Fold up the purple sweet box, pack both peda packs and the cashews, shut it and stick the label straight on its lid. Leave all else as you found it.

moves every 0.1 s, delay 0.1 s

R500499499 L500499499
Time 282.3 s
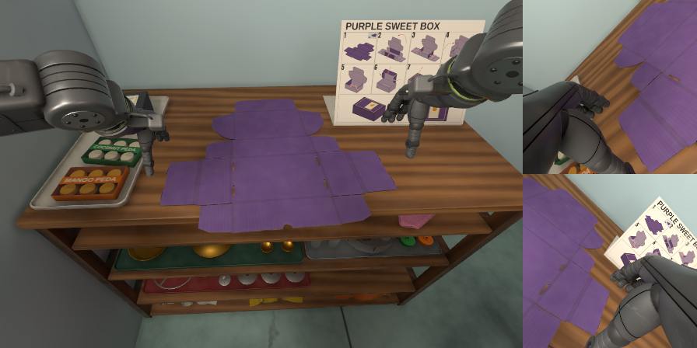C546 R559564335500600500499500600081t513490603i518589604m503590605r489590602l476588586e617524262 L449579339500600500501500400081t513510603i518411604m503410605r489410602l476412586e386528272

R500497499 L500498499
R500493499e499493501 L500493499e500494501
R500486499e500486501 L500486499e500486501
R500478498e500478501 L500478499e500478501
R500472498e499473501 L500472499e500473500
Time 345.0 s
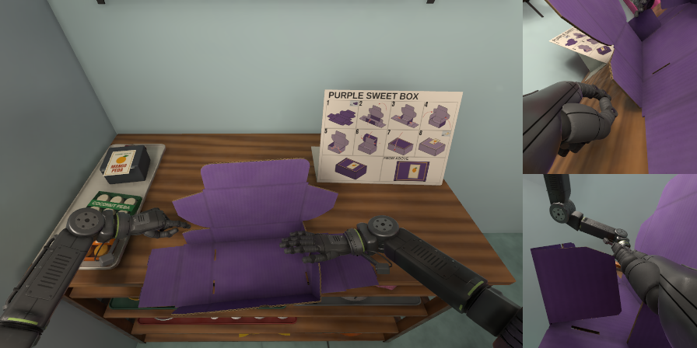C546 R527649313441574466419444519025t547587563i522621582m503629585r485622582l467606567e600605264 L437651337532593517417536458000t528435579i524408602m505466554r492469550l481469545e402613250

Rl497494508
Rl497494508
Rl497493508
Rl497492509 L501501501
L501502502
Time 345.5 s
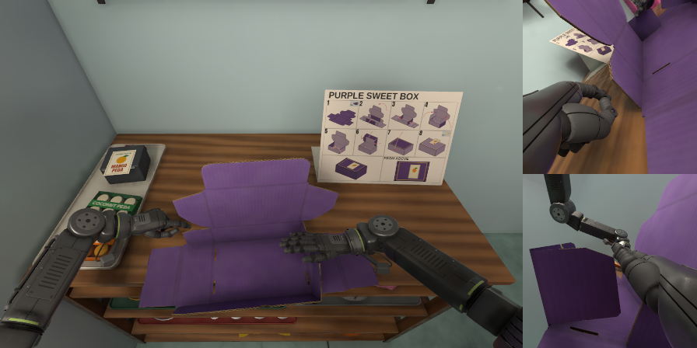C546 R528649313442574467419444518025t547587563i522621582m503629585r485622582l467604570e601605264 L437652337532593517417536458000t528435579i524408602m505466554r492469550l481469545e403613250

R500510497
hold
Rl496493507
R499510496l496493507
hold
Rl497493507 L503500494
Rl497493507 L506499479
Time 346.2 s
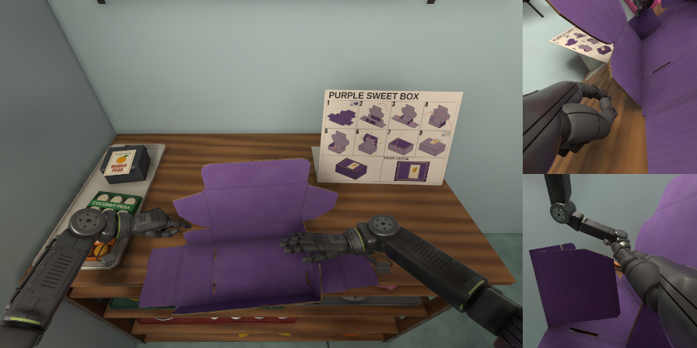C546 R527649313442574467419444518025t547587563i522621582m503629585r485622582l466603571e601605263 L438652337532593517417536458000t528435579i524408602m505466554r492469550l481469545e403613249

L510500466500500499500
R500510496l497493507 L512504458501500498500
L517507459501499498500
L524508463500497500500
Rl497494506 L533507470497495503500i501500500
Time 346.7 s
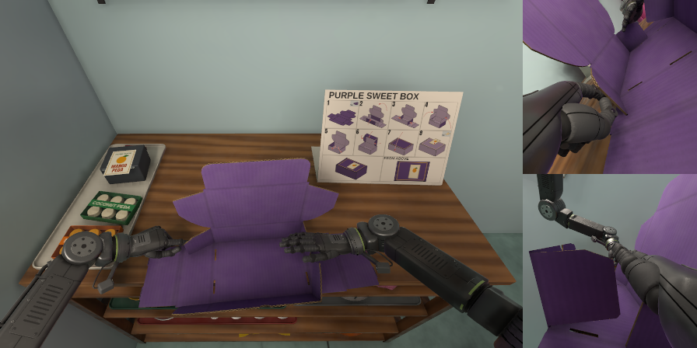C546 R528649313442574466419444518025t547587563i522621582m503629585r485622582l466602572e601605264 L445654320532593518418537456000t528435579i523407602m505466554r492469550l481469545e401614233

L540502478495494507500
Rl498495506 L545498489493493510500i502500500
L546494499491492513500e516512512
Rl498495505 L543493507491489513500i503498499
R500511497l498494506 L537493512492485511500i504495498
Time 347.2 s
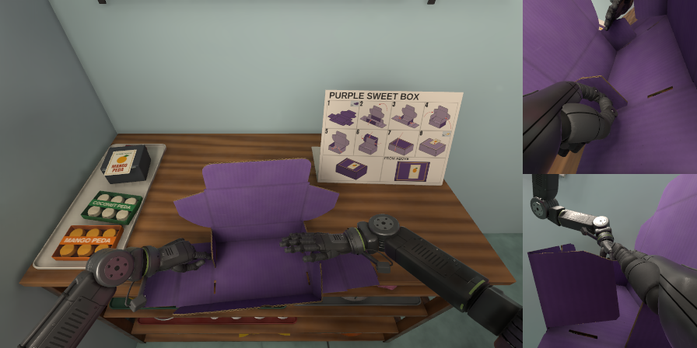C546 R528648313442574467419444518025t547587563i522621582m503629585r485622582l466603572e601605264 L461653316517598511420520444000t528435579i523413604m505466554r492469550l481469545e406618232

Rl498494506 L528493515494482508500i503496498
R500510496 L522495515495480506500i502494498
L517496513496482504500i501494498
Rl497495505 Li500494498
Li500496498
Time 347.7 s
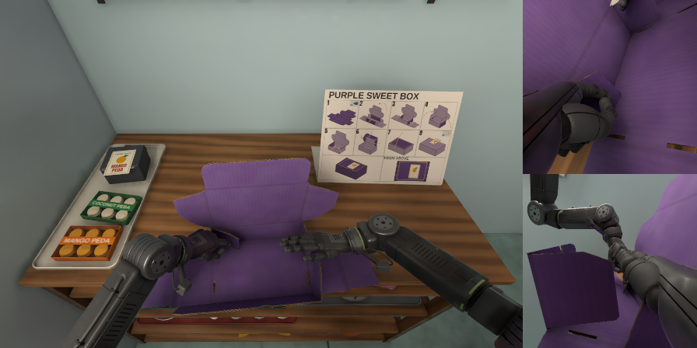C546 R527648313442574466419444518025t547587563i522621582m503629585r485622582l467603573e601605264 L470651321506600506436509424000t528435579i526407602m505466554r492469550l481469545e419624237

L502500501
Rl497495504 L498501499501503500500i499498499
Rl497495504 L491502494503510498500
Rl497495504 L483504490504517496500
Rl497495504 L478505487505521494500i499500500
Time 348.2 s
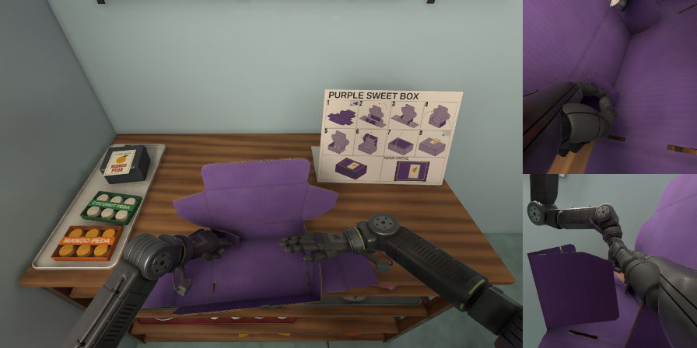C546 R527648313442574466419444518025t547587563i522621582m503629585r485622582l467603572e601605264 L467651319508599508429512430000t528435579i525405601m505466554r492469550l481469545e414622236

Rl497495504 L471507487506521491500i499500500e461478487
Rl497495503 L461508489509517487500e464477481
Rl497495503 L451507491510512485500i499502501e469478476
Rl497496502 L444502492510506484500i500502501
Rl497497502 L443497486510501485500i500502501
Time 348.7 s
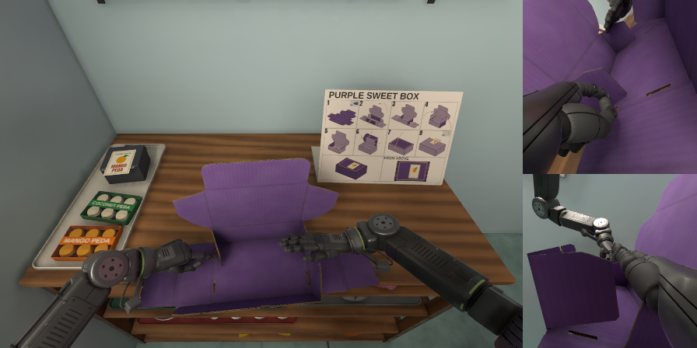C546 R527648313442574466419444518025t547587563i522621582m503629585r485622582l467603572e601605264 L451653314529594517419533451000t528434579i524407601m505466554r492469550l481469545e399613228

Rl497497501 L448493473509496486500
Rl497498500 L458494458508494487500
Rl496498500 L472499444508493488500
Rl496498500 L484504436508493488500
Rl496499499 L495507433508494489500
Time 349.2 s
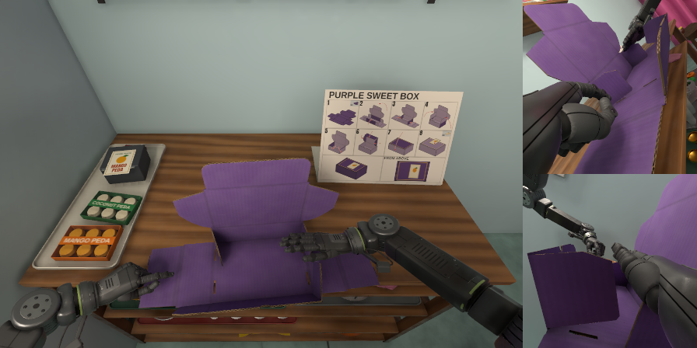C546 R528648313442574466419444519025t547587563i522621582m503629585r485622582l466604570e601605264 L434651297545584532432555452000t528434579i524407602m505466554r492469550l481469545e403608204

Rl497498499 L504508433507496490500
Rl497499499 L513508434505498492500
Rl497498500 L525507443504500494500
Rl498497501 L539505459502501496500
R499509499l498497503 L552502476501501497500e529493478
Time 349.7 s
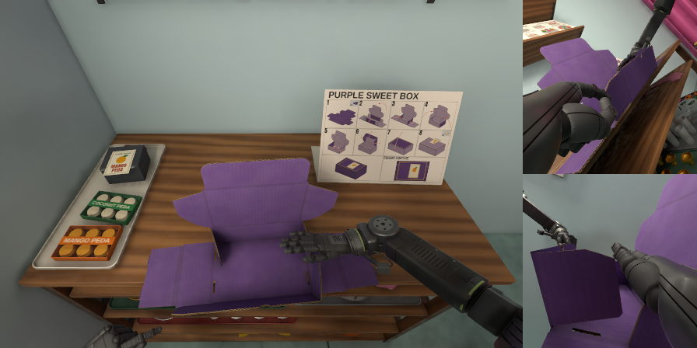C546 R527649312442573465419445520025t547587563i522621582m503629585r485622582l465606565e601605264 L443654270552575541440566455000t528434579i524407602m505466554r492469550l481469545e420604182

R499509499l499496504 L561500491e526497486
R499510499l499497505 L566498499e525501491
Rl499496506 L568498504e525504495
R498510499l498496507 L559497504e516503498
Rl498495508 L537498504e507502499
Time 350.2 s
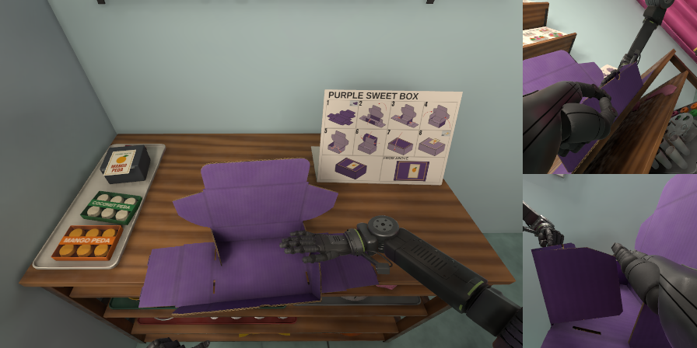C546 R527650313441573466419444519025t547587563i522621582m503629585r485622582l467606565e600605264 L468654269553574541441567455000t528434579i524407602m505466554r492469550l481469545e430604178

R498510498 L516499502
Rl497494508
Rl497494508
Rl497493509
hold
hold
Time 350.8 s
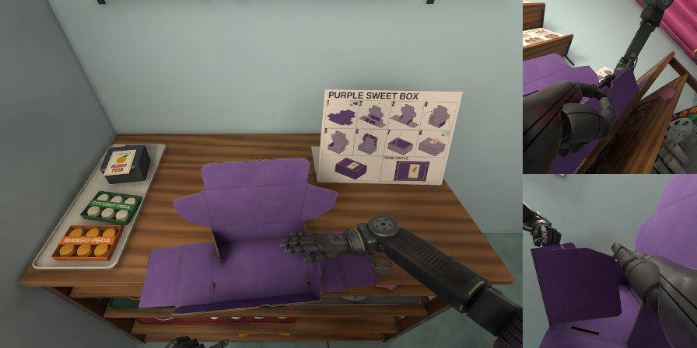C546 R527649313441574467419444518025t547587563i522621582m503629585r485622582l467606567e600605264 L472653269553574541441567455000t528434579i524407602m505466554r492469550l481469545e431604178

L500500503
R499511498l496492509
R499510498 L500501503
Rl497491510
Rl497491509
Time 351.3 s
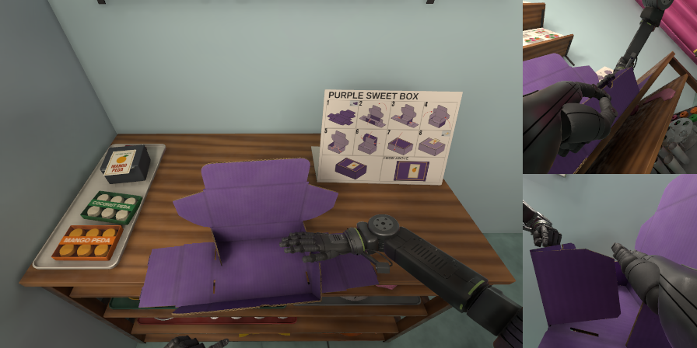C546 R527649313442574467419444518025t547587563i522621582m503629585r485622582l466604570e601605264 L472653270553574541441567455000t528434579i524407602m505466554r492469550l481469545e431604179

Rl497492508 L500500502
R499511497 L503500503
Rl497493507 L520502507e500505505
R499510497 L541504513e501511511
Rl497493507 L557506517e502518518
Rl497493506 L564506519e504522523
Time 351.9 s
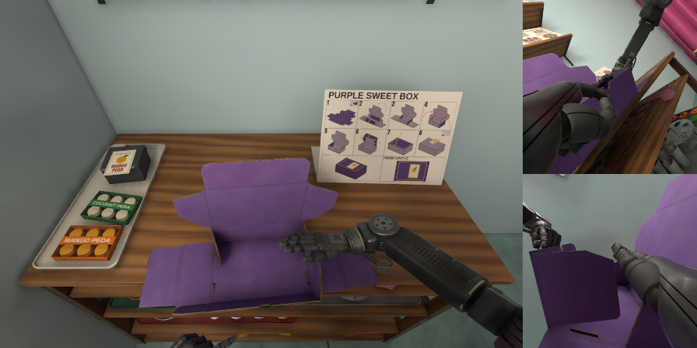C546 R527648313442574467419444518025t547587563i522621582m503629585r485622582l466603572e601605264 L481654272553574541441567455000t528434579i524407602m505466554r492469550l481469545e431608182

Rl498493506 L566505518e507524526
L563504518e509524529
R500511497 L546498521e508521527
L525492525
R500510497l498495504 L508487527e498513522
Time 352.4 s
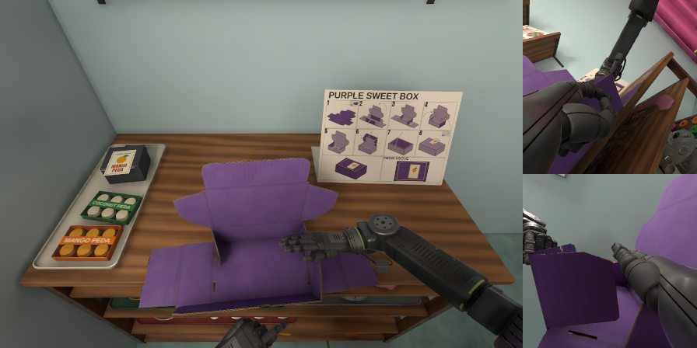C546 R527648313442574467419444518025t547587563i522621582m503629585r485622582l467601574e601605264 L505656280553574541441567455000t528434579i524407602m505466554r492469550l481469545e434617193

Rl498495503 L501485526e493511521
Rl498495503 L499488520e492507516
Rl498496502 Ll500500501e495504509
Rl497496502
Rl497497501
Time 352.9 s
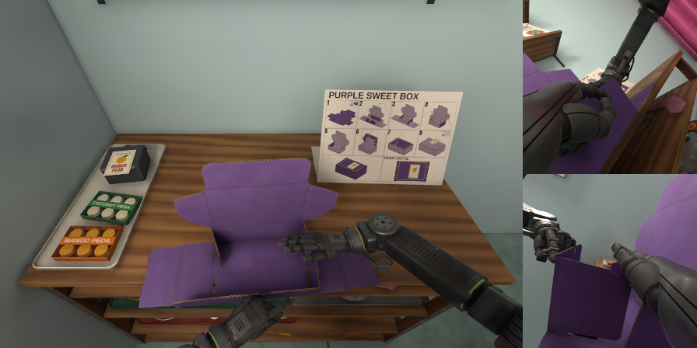C546 R527648313442574466419445518025t547587563i522621582m503629585r485622582l467601574e601605264 L506651288553574540441567455000t528434579i524407602m505466554r492469550l481469545e432620199

Rl497498500
Rl497499499 Ll501499500
R500508500498501500500l497499499
R499507504504501500500l497499498
R499508505509500501500l497500498
R499508505511500501500l497500497
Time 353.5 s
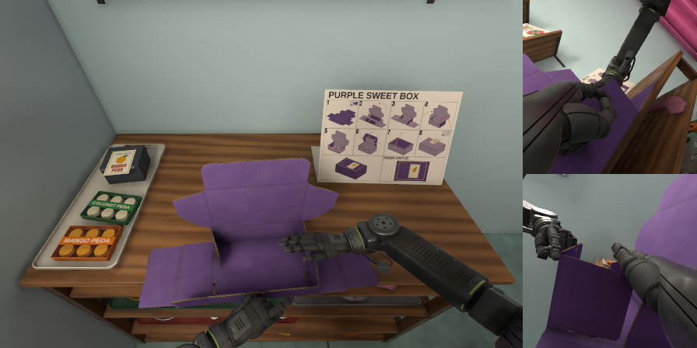C546 R527649313442576470419444516025t547587563i522621582m503629585r485622582l465603572e600605263 L506651288553574541441567455000t528434579i524407602m505466554r492469550l482468546e432620198

R499507504513500501500l499500498
R499507503514500501500
R499507503516500501500t499501500
R499508502516500501500
R499508501512500501500l501500501
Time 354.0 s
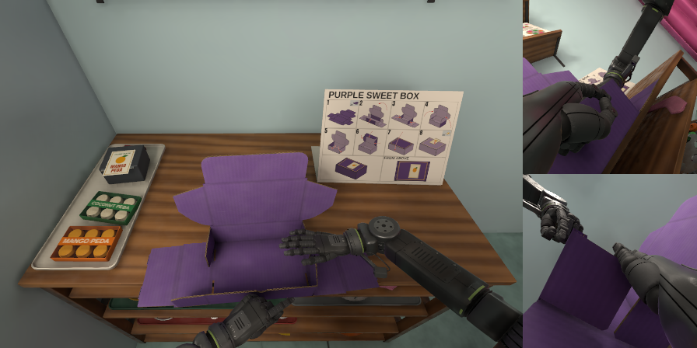C546 R527652316440580489420440502023t544589562i522621582m503629585r485622582l464603569e600607260 L506651288553574540441567455000t528434579i524407602m505466554r492469550l482468546e432620198

R499507500t503498501
R499507500t502498502l502500501
R499508500t503498503l502500501
R499508499t505497503l502500501
Rt506496503l501500502
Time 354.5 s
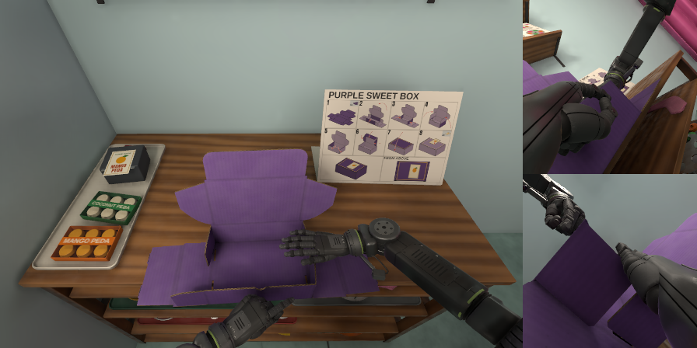C546 R527652317440580493420440499023t544590560i522621582m503629585r485622582l466604570e599608261 L506651288553574540441567455000t528434579i524407602m505466554r492469550l482468546e432620199

Rt503497503
Rt503497504
Rt506495504
Rt507495504l500497503 L499500499
R499510499t508494504 L492501490500501500500
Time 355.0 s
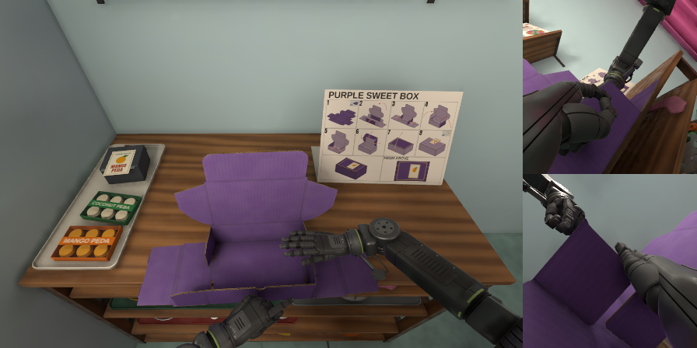C546 R527652318440580493420440498024t546589561i522621582m503629585r485622582l467604571e599607261 L506651288553574540441567455000t528434579i524407602m505466554r492469550l482468546e432620199

R499511500t507494505l499498503 L482502481500503500500
R499512499t506494505 L466504482500505500500
Rt506494506 L451507490500507500500e459484499
Rl498498502 L441508499500508500500
Rt508493505l498497503 L438508504500509500500
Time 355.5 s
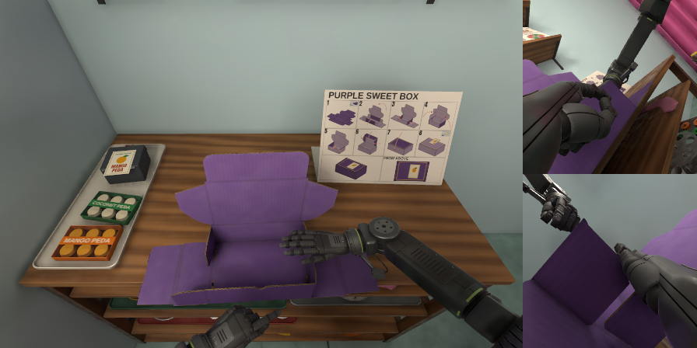C546 R527652318440580493420440498023t545589561i522621582m503629585r485622582l467604571e599608262 L491653282556574536438567460000t528434579i524407602m505466554r492469550l482468546e418614197

R499513499t508493506 L437507504500509500500
L437507505500509500500
Rt511492505 L437508504500509500500
L437508505500508500500
Rl498499500 L437508505500506500500
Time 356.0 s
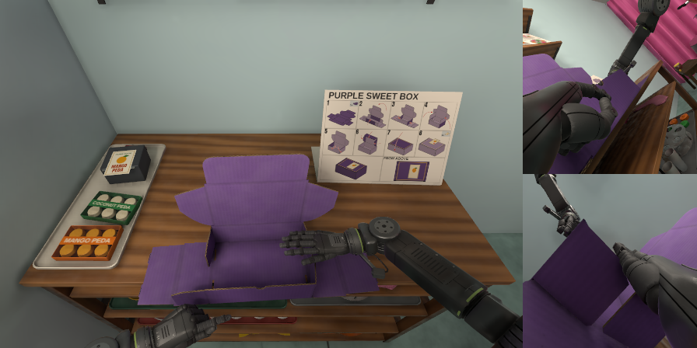C546 R527652318440580493420440498024t545588562i522621582m503629585r485622582l467602573e600608262 L466656283560574529433567468000t528434579i524407602m505466554r492469550l482468546e407610200

Rt510492504 L440508505e480492512
Rl497499499 L457506504e485494509
Rt511493504 L477503503e492497505
Rt513492503l497500499
Rt513492504l498500499
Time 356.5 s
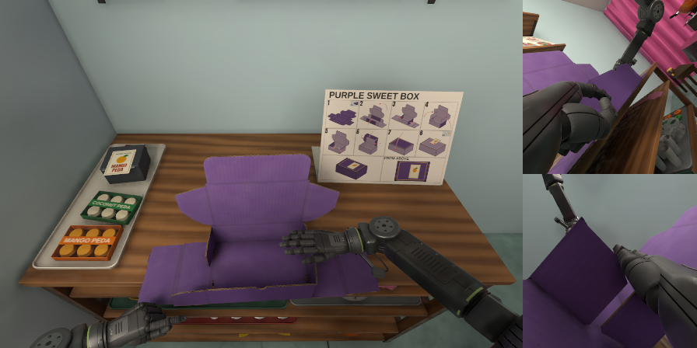C546 R528652319440580493420440498025t546588562i522621582m503629585r485622582l466602573e600607261 L447658284562574527432568471000t528434579i524407602m505466554r492469550l482468546e402607203

Rt511492505l498500498
Rl498500497
Rt508492506l499501497
Rl499501496 L502500500
Rl500500497
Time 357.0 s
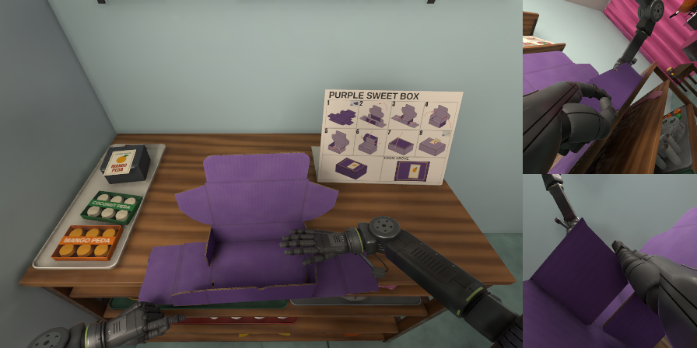C546 R528652318440580492420440499025t547588561i522621582m503629585r485622582l465604569e600607261 L447658283562574527432567471000t528434579i524407602m505466554r492469550l482468546e402607203

Rl500500498 L502500499
R500513497l501500500
hold
Rt507492507l501500502
hold
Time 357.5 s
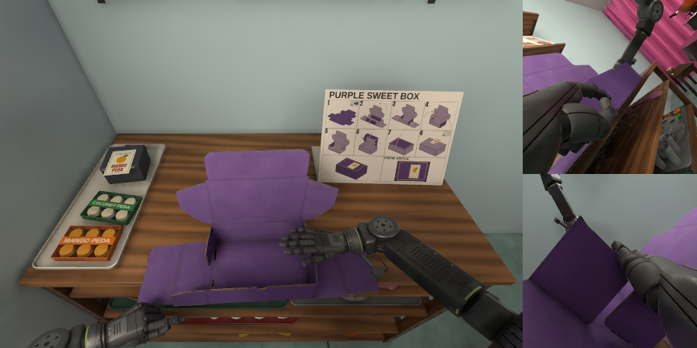C546 R528652319441580491420440500025t548587561i522621582m503629585r485622582l466604568e599607262 L447658283562574527432567471000t528434579i524407602m505466554r492469550l482468546e402607203

Rt506492507 L499500508499501500500
Rt506493506l500499502 L496500523499503501500
Rt505493506l500499502 L495499538499502503500
Rt505493507l500499503 L501498546498499506500
L511496545496497510500
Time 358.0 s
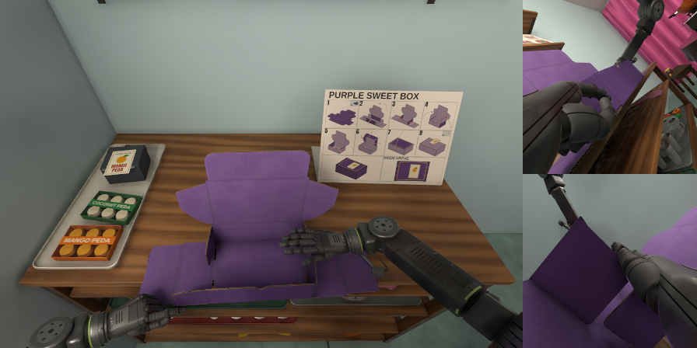C546 R528652319441580492420440500025t547587562i522621582m503629585r485622582l466605569e599607262 L446658291561575525430566472000t528434579i524407602m505466554r492469550l482468546e400610212

L521494539494497514500
Rt505494506l500497503 L529491530493499518500e479489534
Rl500498502 L533489520492503519500
Rl500498503 L535488511493506520500i499499500
Rt504493507l500498502 L535489505493509519500
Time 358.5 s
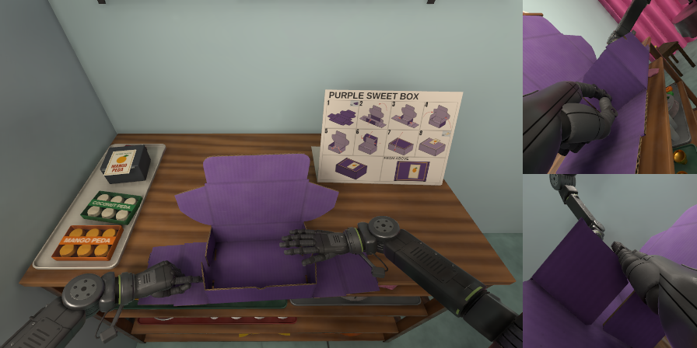C546 R528652319441580492420440499024t546588562i522621582m503629585r485622582l467604571e600608262 L456655305540591515416542467000t528434579i523417604m505466554r492469550l482468546e393606228

Rt506493506 L535491500494511519500i501489497
Rt507492507l499497503 L530491495495513518500i502489496
Rt509492506 L523490492496515517500i502493497
Rt509492506l499497503 L519491490497517516500
Rl499498503 L516492491497515513500
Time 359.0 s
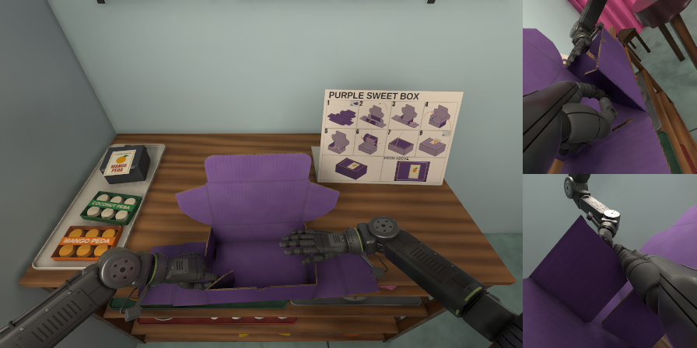C546 R528652319440580492420440499025t545587563i522621582m503629585r485622582l467603572e599608261 L467651302516599503403516483000t528434579i524406601m505466554r492469550l482468546e392606242

L510495494498509508500
Rl498499502 L505498497499504504500
Rt507493505l498498502
L499501502500498498500i501500500
Rt507494505 L493504505501492493500i501501500
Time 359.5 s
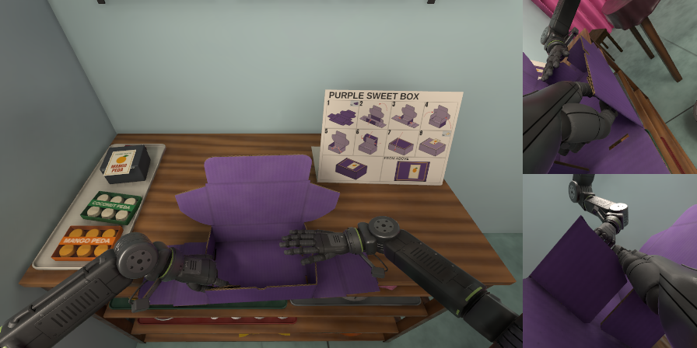C546 R528652319440580493420440498025t544587565i522621582m503629585r485622582l467604571e599608261 L469650301509600501401509491000t527435579i524405601m505466554r492469550l482468546e394607246

Rt509494503 L487506509502487488500i501501501
Rt509494504l498498502 L484508510503485486500i500502501
L481508510504485484500
R499514497t509493505l499499501 L476510508505486483500i500501500
Rt509493505 L471510504506488482500i500501500
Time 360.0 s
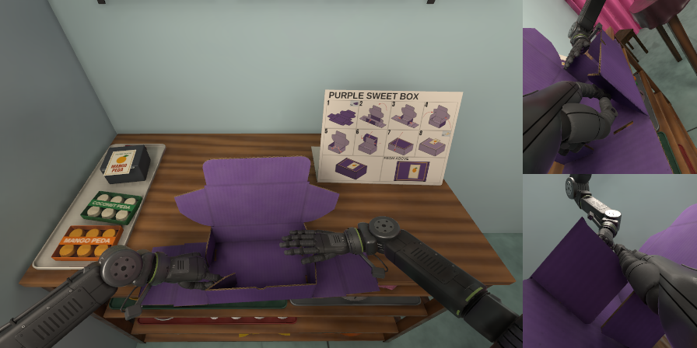C546 R528652318440580493420440498024t545588562i522621582m503629585r485622582l466603572e599608261 L464653305527596508408528474000t527434579i524407602m505466554r492469550l482468546e391605236

R499513497l499499500 L468511499506489482500
Rt510492505 L466510495507491483500
Rt510492505 L463507492507492484500
Rl499499500 L465496492506495488500
Rt511493503l499499499 L472478496503498495500
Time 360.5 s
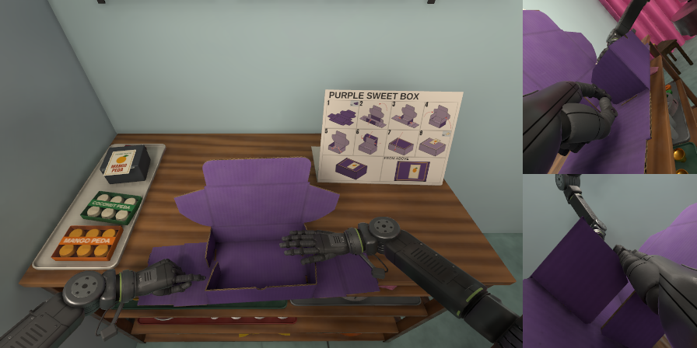C546 R528652318440580493420440498025t543588564i522621582m503629585r485622582l467603572e599608261 L449656303548585522423553465000t527434579i524408602m505466554r492469550l482468546e393606220

R499513497l498499499 L483459501500501501500
Rt512492503l498500498 L494445505497503505500
Rl498500497 L501449505497503506500e470463512
R500514496t512493503l498501497 L504466504
Rl498501497
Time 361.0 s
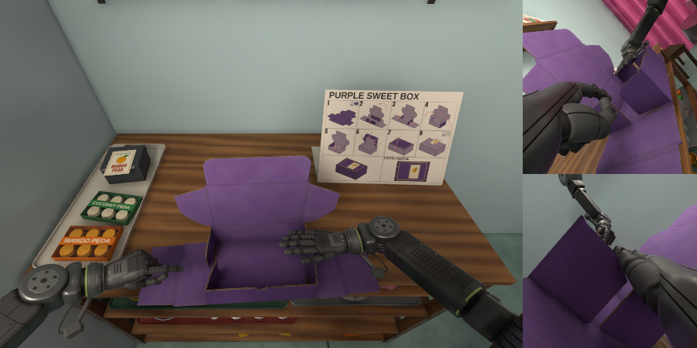C546 R527652319440580493420440499025t543587564i522621582m503629585r485622582l466604570e599608261 L443638304546586520421551465000t527434579i524408602m505466554r492469550l482468546e383593222

Rt512493503l499500497
R500513496t508494504
Rt506495504l500499501
Rl500499502
Rt506494505
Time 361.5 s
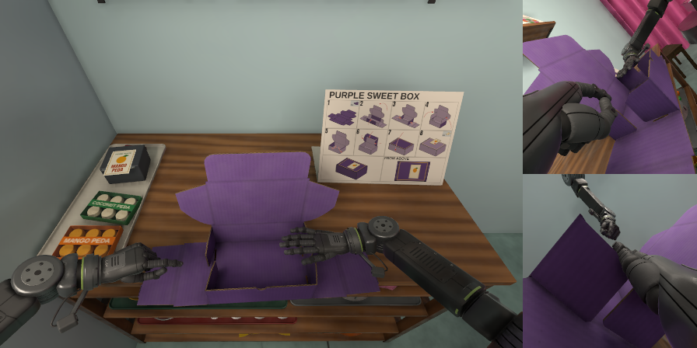C546 R528653319441580491420440499024t547588561i522621582m503629585r485622582l465605567e599608262 L444636304546586520421550466000t527434579i524408602m505466554r492469550l482468546e382593222

R499513497l500499503 L501500500
Rt506493506l500499503
Rt506493506 Lt500506507i499497499m500500503
Rt507493506l500498503 Lt499530524i497491496m500495521r500501510l500502503
Lt493566525i495486491m499471540r498486537l499500522
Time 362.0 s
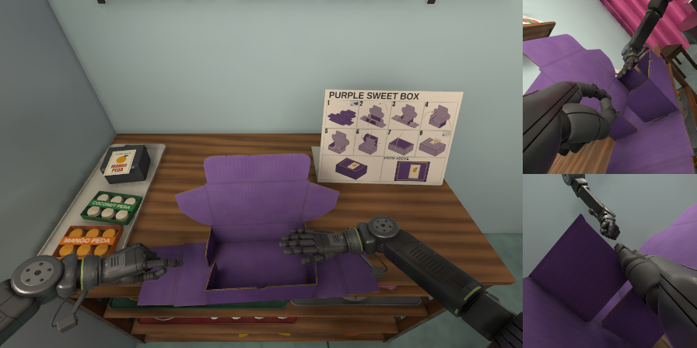C546 R528653319440580492420440499024t543588562i522621582m503629585r485622582l466605569e599608262 L444636304546586520421550466000t528441588i523405601m505467559r492469551l482468546e383593222

Rt508493506l500498503 Lt488583508i494488491m499433536r497448547l496475541
Lt488567492i496490491m499431518r496427531l491438531
Rt507494506l500498503 Lt493542483i498494495r499431503l490428505
Rt506494505 Lt496518488m500480494l495448484
Rt505495505l500497504 Lm500491496l501481487
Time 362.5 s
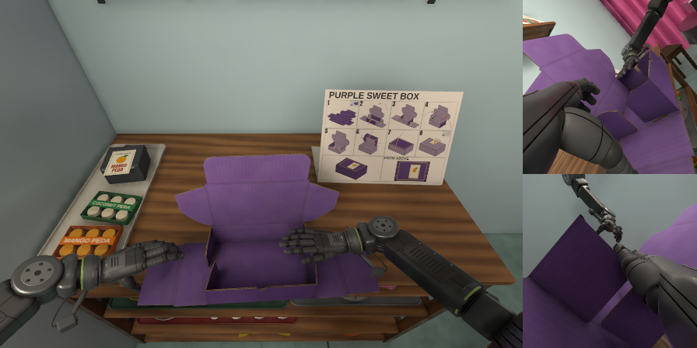C546 R528652319440580492420440499024t544589562i522621582m503629585r485622582l466604570e599608262 L444636304546586520421550466081t515530591i518390590m503393593r489391589l472399575e382593222

Rt503495506l500497504 Ll502494493
Rt506494506l500496505 Lt499501499
hold
Lt498500499l499498497
Lt499500499r500499500
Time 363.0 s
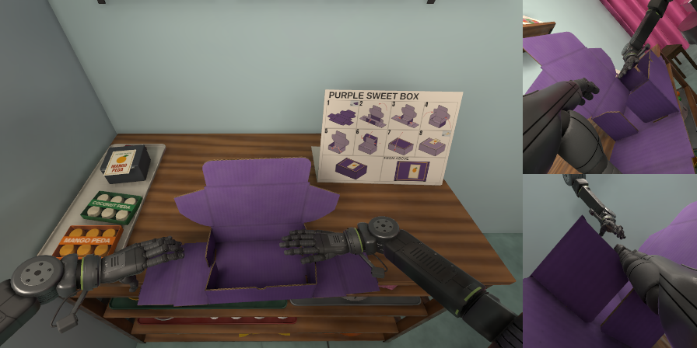C546 R528652319440580493420440498024t543588562i522621582m503629585r485622582l467603572e599608262 L444636304546586520421550466081t512531589i518390590m503389591r489390588l474396571e382593222

Rt506494505l499498502 Le502503499
Le508511496
Le513517493
Rt507494504l498498501
hold
Rt507495504l498499501
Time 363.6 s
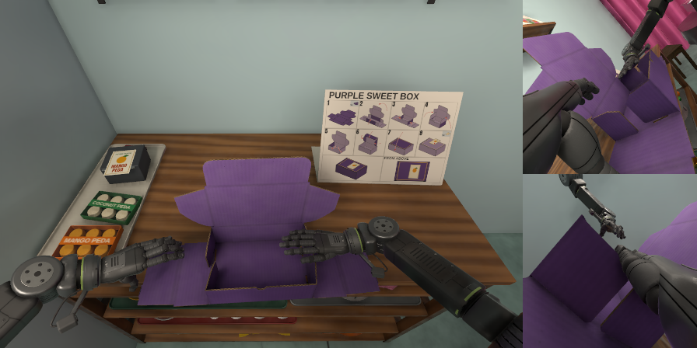C546 R528653319440580493420440499024t541589562i522621582m503629585r485622582l467602572e599608262 L444636304546586520421550466081t512531589i518390590m503389591r489389588l474396572e386597220

hold
Rt509494504
Rt506496504
Rt505496504
L492504490500497500500
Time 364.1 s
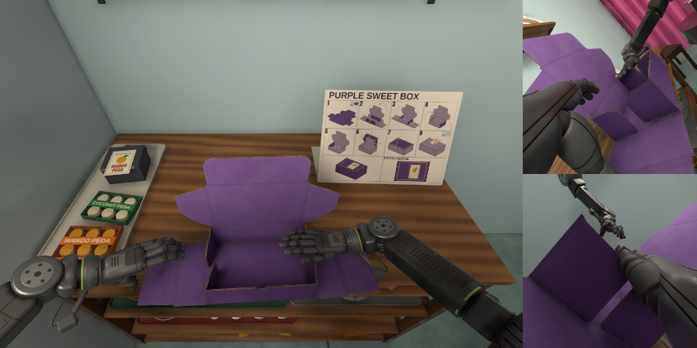C546 R528653319440580493420440499024t542589562i522621582m503629585r485622582l466604571e599608262 L444636304546586520421550466081t512531589i518390590m503389591r489389588l474396572e386597220

Rt504496504 L479509474500492499500
Rt504496504l500497503 L468514459501487498500
R499513497t504496504 L463517451501484498500
Rt504496504 L467523453501482499500
Rt504496504l500498502 L476531459500481500500
